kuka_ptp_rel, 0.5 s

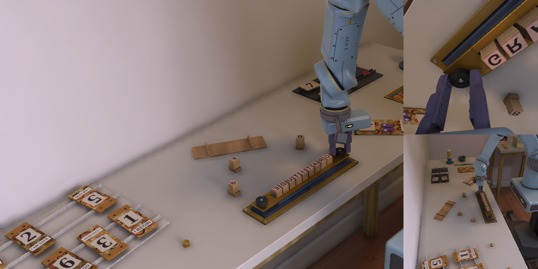R joints -26 36 -28 129 36 28 -14, 451 27 41, 0 0 -100, 51 86 0, 24. Torso joints 499. Camera -297 951 788, 70 -51 -50, -63 -77 -11

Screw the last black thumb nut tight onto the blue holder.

PTP_REL {A1 -10.47, A2 6.21, A3 -16.33, A4 -0.78, A5 11.96, A6 10.99, A7 43.10}
GRIP(0.0)
